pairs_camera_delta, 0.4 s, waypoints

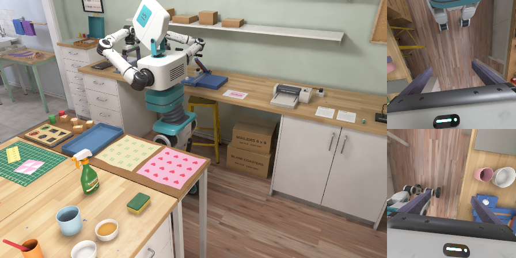R -236 -525 2403, 2 86 50, 50 -44 75, 128. L -442 -457 2146, 2 86 50, -50 44 -75, 128. Base. Camera 1837, -2 -86 -50

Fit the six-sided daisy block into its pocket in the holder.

R: position x=-1 y=+0 z=-1 rotation rx=+0.1 ry=+0.0 rz=+0.1 | L: position x=+0 y=+0 z=+0 rotation rx=+0.1 ry=+0.0 rz=+0.1 | base forward=+7 left=+0 turn_left=+3.5
